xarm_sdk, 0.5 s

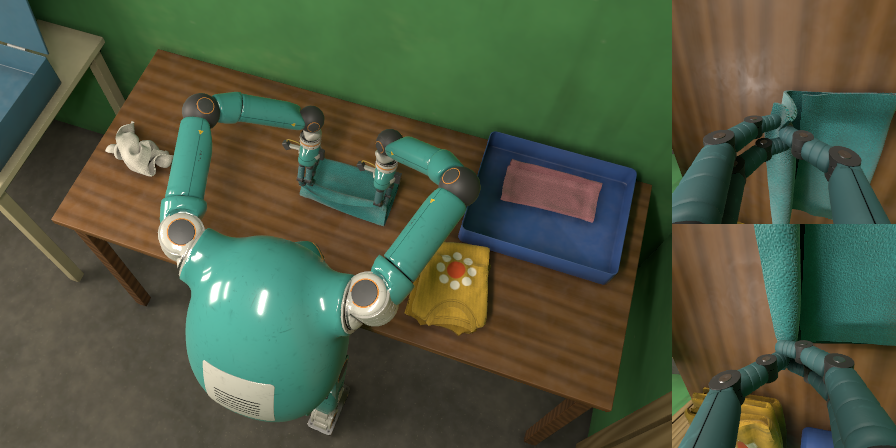R 451 -133 96, -24 0 -97, 97 -3 -24, 0, tips 0 -2 142, 12 0 142, -12 10 146. L 456 90 94, -24 0 -97, 97 -3 -24, 0, tips 0 4 142, 12 -11 146, -12 0 142. Base. Camera -446 -384 1775, 42 19 -89, 34 -94 -3
right.set_servo_cartesian([450.6, -133.2, 95.7, -166.2, 0.5, 88.2])
right.set_gripper_position(0)
right.move_thumb(0.0, -2.2, 142.0)
right.move_index(11.5, -0.5, 142.3)
right.move_middle(-11.5, 9.5, 146.4)
left.set_servo_cartesian([456.1, 90.4, 93.7, -166.1, 0.4, 88.3])
left.set_gripper_position(0)
left.move_thumb(0.0, 3.8, 142.0)
left.move_index(11.5, -10.7, 145.6)
left.move_middle(-11.5, 0.2, 142.0)
base.move(0.0, 0.0, 0.0)

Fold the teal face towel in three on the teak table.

right.set_servo_cartesian([496.9, -132.7, 67.2, -159.1, 0.8, 88.3])
right.move_thumb(0.0, 11.9, 133.4)
right.move_index(11.5, -8.1, 138.3)
right.move_middle(-11.5, -9.2, 137.6)
left.set_servo_cartesian([501.9, 89.2, 64.5, -159.1, 0.4, 88.3])
left.move_thumb(0.0, -11.8, 133.0)
left.move_index(11.5, 7.1, 137.5)
left.move_middle(-11.5, 6.4, 138.9)
base.move(0.0, 0.2, 0.0)
